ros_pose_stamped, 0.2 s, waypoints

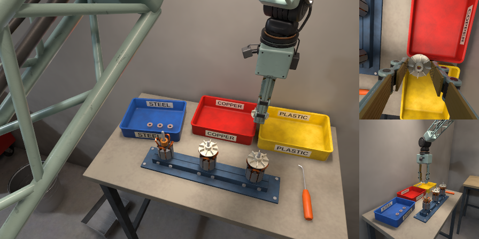R 824 -554 141, -1 2 -100, 95 -31 -2, 54. Base. Camera 212 -343 701, 72 6 -69, 3 -100 -6
pose: {position: {x: 0.8235, y: -0.5537, z: 0.1413}, orientation: {x: -0.808, y: -0.589, z: -0.001, w: 0.012}}
gripper: {position: 0.0542}
base: {forward: 0.0000, left: 0.0000, turn_left: 0.000}

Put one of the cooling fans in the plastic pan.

pose: {position: {x: 0.8371, y: -0.5971, z: 0.1053}, orientation: {x: -0.809, y: -0.588, z: -0.001, w: -0.001}}
gripper: {position: 0.0445}
base: {forward: 0.0000, left: 0.0002, turn_left: 0.000}
